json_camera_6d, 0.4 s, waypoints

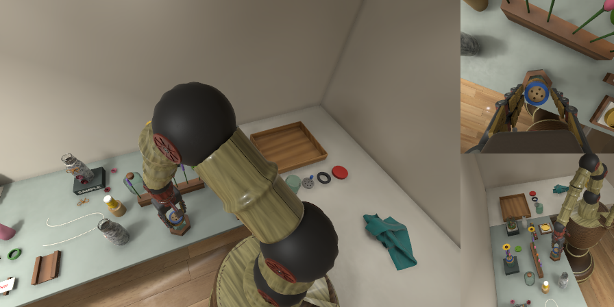R -222 254 856, 0 62 78, 70 -56 44, 63. Camera 938, 0 -62 -78
{"arm": {"position": [-0.222, 0.254, 0.856], "rotation": [-0.710, -0.554, 0.435, 0.704, -0.556, 0.442], "gripper": 0.063}}

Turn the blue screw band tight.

{"arm": {"position": [-0.223, 0.254, 0.855], "rotation": [-0.998, 0.049, -0.050, -0.069, -0.782, 0.620], "gripper": 0.063}}
